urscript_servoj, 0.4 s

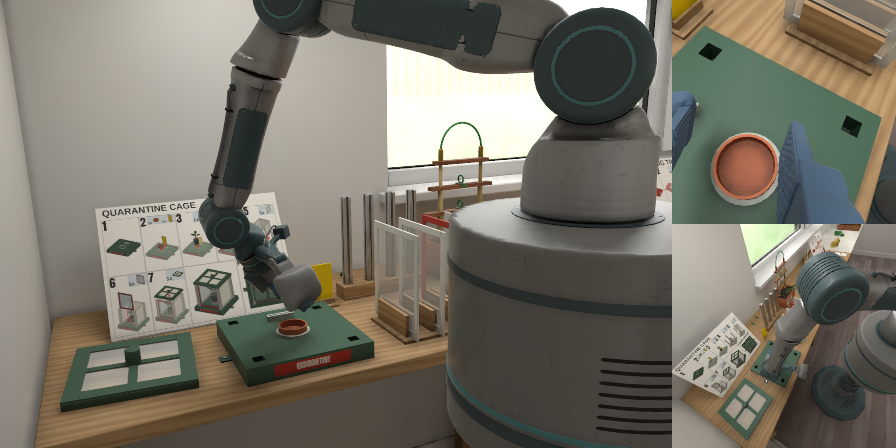R joints -66 67 93 -51 51 -19, 371 389 104, 45 -48 -76, -77 -64 -5, 61. Torso joints 344. Base. Camera -646 294 477, 98 3 -21, 2 -100 -3
servoj([-1.1457, 1.1707, 1.6224, -0.8894, 0.8937, -0.3356])
rq_move(81)
set_torso([0.344])
set_base([0.000, 0.000, 0.0000])

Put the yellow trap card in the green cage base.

servoj([-1.0336, 1.1123, 1.6321, -0.7423, 0.7472, -0.3141])
set_base([0.000, 0.000, 0.0002])
